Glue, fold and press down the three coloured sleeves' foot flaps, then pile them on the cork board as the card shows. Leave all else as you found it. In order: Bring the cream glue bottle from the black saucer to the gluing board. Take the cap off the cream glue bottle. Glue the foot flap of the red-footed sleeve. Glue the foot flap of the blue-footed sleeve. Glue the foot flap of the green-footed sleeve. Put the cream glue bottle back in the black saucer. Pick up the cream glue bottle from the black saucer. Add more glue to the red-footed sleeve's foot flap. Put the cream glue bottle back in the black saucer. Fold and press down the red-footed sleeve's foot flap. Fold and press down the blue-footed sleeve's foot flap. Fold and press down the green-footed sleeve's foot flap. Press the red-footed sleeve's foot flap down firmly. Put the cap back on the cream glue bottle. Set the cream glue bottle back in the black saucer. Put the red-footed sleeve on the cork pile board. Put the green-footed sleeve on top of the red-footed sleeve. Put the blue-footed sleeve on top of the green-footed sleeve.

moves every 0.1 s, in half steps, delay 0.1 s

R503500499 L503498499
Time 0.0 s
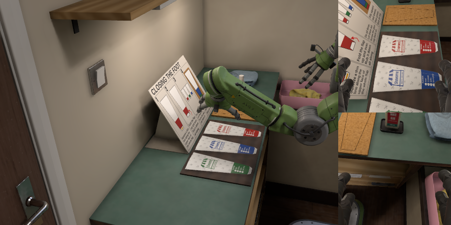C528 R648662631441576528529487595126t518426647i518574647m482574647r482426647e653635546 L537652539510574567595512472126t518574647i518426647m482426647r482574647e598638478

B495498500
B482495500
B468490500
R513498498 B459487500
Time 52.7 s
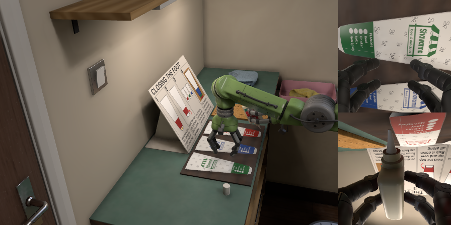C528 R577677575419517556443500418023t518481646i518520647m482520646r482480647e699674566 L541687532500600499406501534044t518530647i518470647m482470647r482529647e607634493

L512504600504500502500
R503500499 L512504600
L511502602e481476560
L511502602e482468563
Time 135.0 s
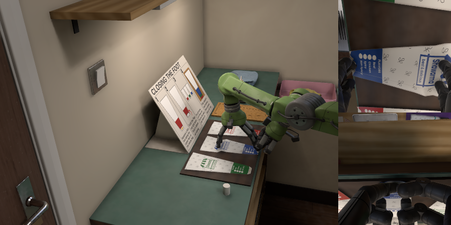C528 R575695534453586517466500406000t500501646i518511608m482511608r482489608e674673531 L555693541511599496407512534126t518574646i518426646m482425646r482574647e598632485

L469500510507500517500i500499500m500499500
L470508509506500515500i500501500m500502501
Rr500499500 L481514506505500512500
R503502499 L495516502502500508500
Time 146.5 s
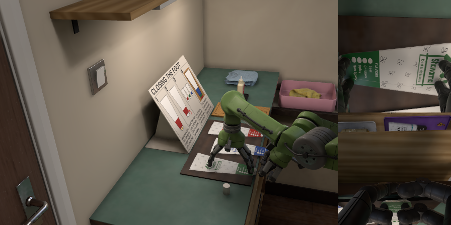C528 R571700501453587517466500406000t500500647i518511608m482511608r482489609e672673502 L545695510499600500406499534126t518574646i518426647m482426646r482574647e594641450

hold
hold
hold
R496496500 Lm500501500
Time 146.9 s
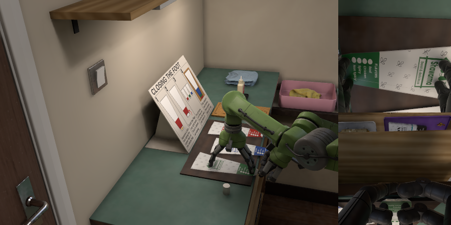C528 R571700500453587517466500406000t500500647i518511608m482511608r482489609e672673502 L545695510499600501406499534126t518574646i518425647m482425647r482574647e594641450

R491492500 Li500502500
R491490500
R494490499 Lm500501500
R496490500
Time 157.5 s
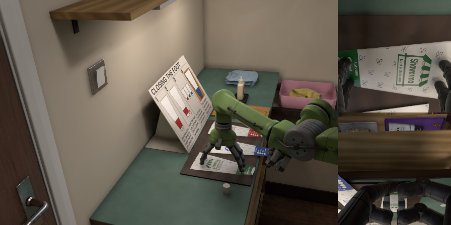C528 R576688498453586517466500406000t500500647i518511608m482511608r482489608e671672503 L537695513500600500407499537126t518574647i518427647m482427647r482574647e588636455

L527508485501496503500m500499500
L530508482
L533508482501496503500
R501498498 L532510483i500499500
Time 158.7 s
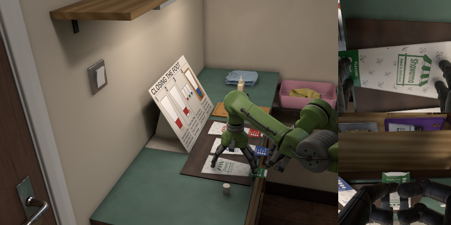C528 R576688498453587517466500406000t500500647i518511608m482511608r482489608e671672503 L547691509500600500405500533126t518574647i518425646m482426647r482574647e594639449

L489426503500502500500i500501500
L495462502
hold
hold
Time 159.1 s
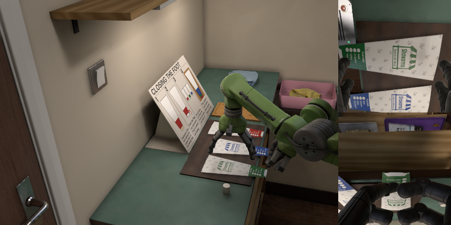C528 R576688498453587517466500406000t500500647i518511608m482511608r482489608e671672503 L545679510500600500406500534126t518574647i518426646m482426647r482574647e592633451

hold
B500498500
B500490500
B500479500
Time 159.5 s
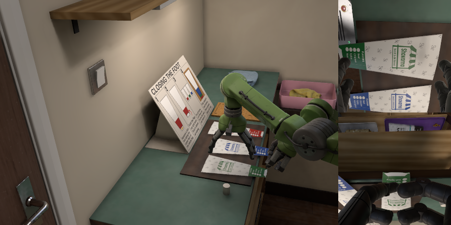C528 R576688499453587517466500406000t500500647i518511608m482511608r482489608e672672504 L545679510500600500406500534126t518574647i518426646m482426647r482574647e593633453

B500468500
L505500507 B499458500
B499451500
B500446500
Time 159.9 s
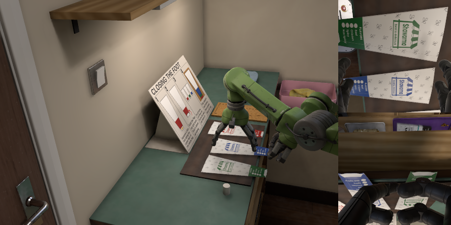C528 R583688516453587517466500406000t500500647i518511608m482511608r482489608e678672521 L552679527500600500406500534126t518574647i518426646m482426647r482574647e599633469

B500442500
B499441500
B499443499
B499446499
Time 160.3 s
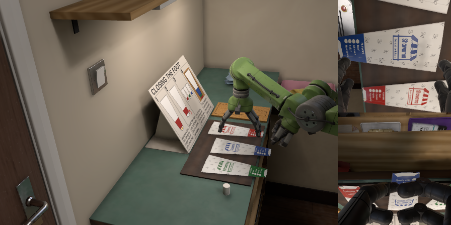C528 R592688540453587517466500406000t500500647i518511608m482511608r482489608e687672545 L561679552500600500406500534126t518574647i518426646m482426647r482574647e608633493

B500451500
B500459500
B500468500
B499478500
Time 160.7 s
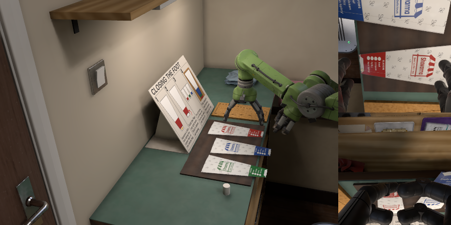C528 R598688558453587517466500406000t500500647i518511608m482511608r482489608e693672562 L567679570500600500406500534126t518574647i518426646m482426647r482574647e615633510

B500488500
hold
hold
hold
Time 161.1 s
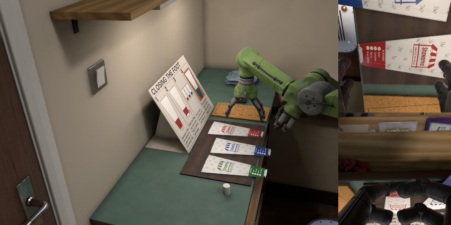C528 R599688560453587517466500406000t500500647i518511608m482511608r482489608e694672565 L568679572500600500406500534126t518574647i518426646m482426647r482574647e616633513

hold
hold
R493500505 L496508503
R484502509 L487520502
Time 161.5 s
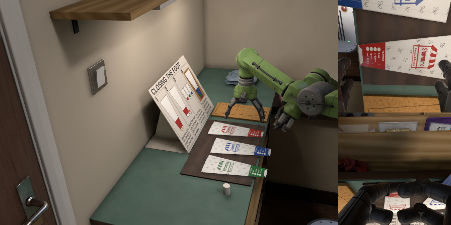C528 R599688561453587517466500406000t500500647i518511608m482511608r482489608e693672565 L568680572500600500406500534126t518574647i518426646m482426647r482574647e615634513

R479504509 L477532504
R480506507 L472540505500502500500
R481504510 L471542507
R483502511 L474542506
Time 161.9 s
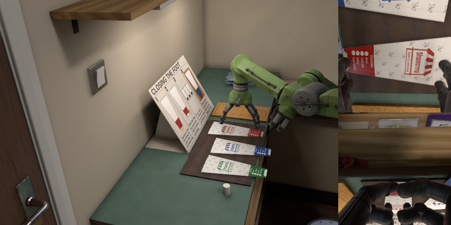C528 R594690563453587517466500406000t500500647i518511608m482511608r482489608e690672564 L562688573501600499406501535126t518574647i518426646m482426647r482574647e611635516

R483502511 L483536502
R482502508 L493526501503500504500
R482504508 L498516499
R484502509 L502512496503500504500
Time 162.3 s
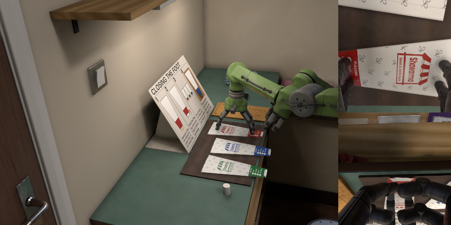C528 R589691566453587517466500406000t500500647i518511608m482511608r482489608e687672563 L559695574499600500406499535126t518574647i518426646m482426646r482574647e610637516

R488500505
R497500501
hold
Li500501501
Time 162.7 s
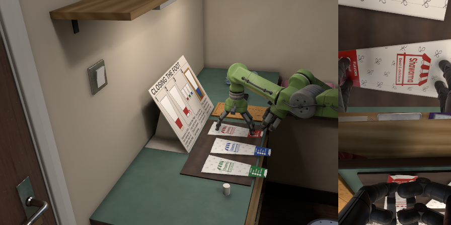C528 R588691567453587517466500406000t500500647i518511608m482511608r482489608e685672563 L559695574499600500406499535126t518574647i518425646m482425646r482574647e610637516

R501500498 L504506497
R497506501
R496514503 Lm500502501
R496514503
R497510501
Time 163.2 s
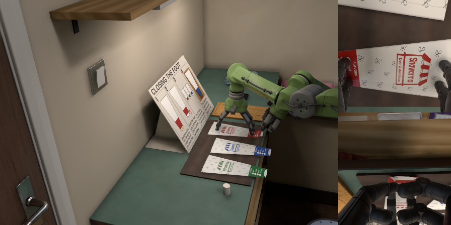C528 R587693567453587517466500406000t500500647i518511608m482511608r482489608e686673563 L559695574499600500406499535126t518574647i518426646m482425646r482574647e610637516

R498510499
R500514500
R501510498 Lm500502501
hold
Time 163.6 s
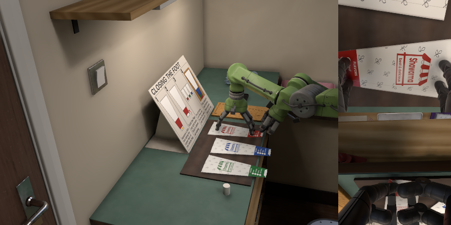C528 R587695568453586517466500406000t500500646i518511608m482511608r482489608e686673563 L559695574499600500406499535126t518574647i518426647m482426647r482574647e610637516

Lm500502501
Rt501500500
hold
Rt501500501
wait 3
Rt502499501 Lm500503501
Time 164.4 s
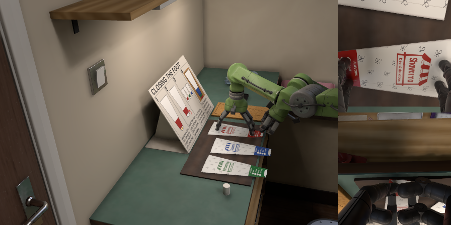C528 R587695567452586517466500406000t500500646i518511608m482511608r482489608e686673563 L559695574499600500406499535126t518574647i518426647m482426646r482574647e610637516

hold
hold
hold
hold
Rt502499501
hold
hold
Rt503499501
hold
hold
Li500501500
hold
hold
Li500501501
Rt503500502
hold
Lm500504501
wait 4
R502502496 Li500501500
R503496495 Lm500503502
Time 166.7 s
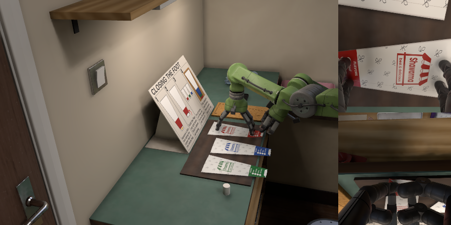C528 R587695567452586517466500406000t501500647i518511608m482511608r482489608e686673563 L559695574499600500406499535126t518574647i518426647m482426646r482574647e610637516

R506496494
R507500495
R506508497
R504514497
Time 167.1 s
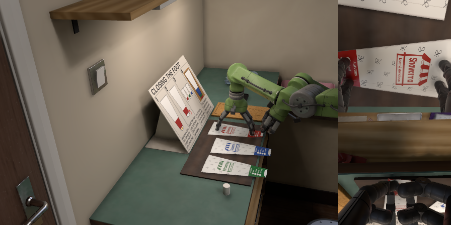C528 R587694567452586517466500406000t501500647i518511608m482511608r482489608e687673563 L559695574499600500406499535126t518574647i518426646m482426647r482574647e610637516

R504514497t500501500
Rt501500500
Rt501500500
Lm500502501
hold
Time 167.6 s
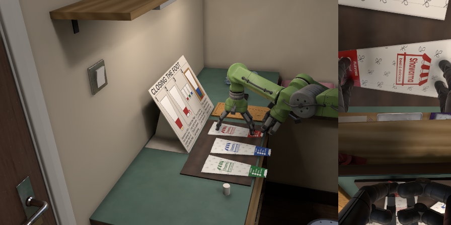C528 R588695567452586517466500406000t500500646i518511608m482511608r482489608e687673563 L559695574499600500406499535126t518574647i518426646m482426647r482574647e610637516

Rt502500501
hold
Lm500502500
hold
hold
Rt502500502 Li500501501
hold
hold
Lm500502501
Rt503499501
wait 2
R499510497t503499501
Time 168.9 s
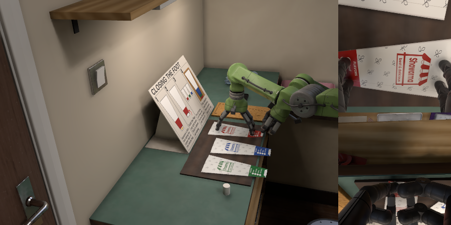C528 R588695567452586517466500406000t500500646i518511608m482511608r482489608e687673563 L559695574499600500406499535126t518574647i518426647m482426646r482574647e610637516

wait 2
Rt503499502 Lm500502502
hold
Li500502500
Rt503500502
hold
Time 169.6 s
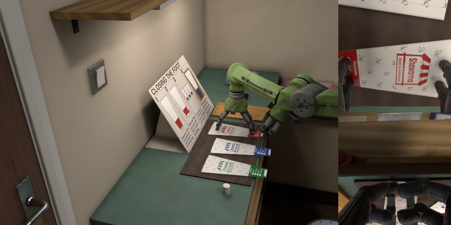C528 R588695567452586517466500406000t500500647i518511608m482511608r482489608e687673563 L559695574499600500406499535126t518574647i518427646m482426647r482574647e610637516

Lm500502500
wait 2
Lm500502500
hold
Li500500501
Rt504499501
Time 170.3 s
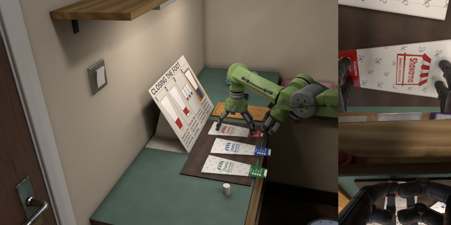C528 R588695567452586517466500406000t500500647i518511608m482511608r482489608e687673563 L559695574499600500406499535126t518574647i518427646m482426646r482574647e610637516

hold
Lm500502501
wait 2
Rt503500501
hold
Rt502500501 Lm500501501
hold
Rt502500502
hold
Li500500499
hold
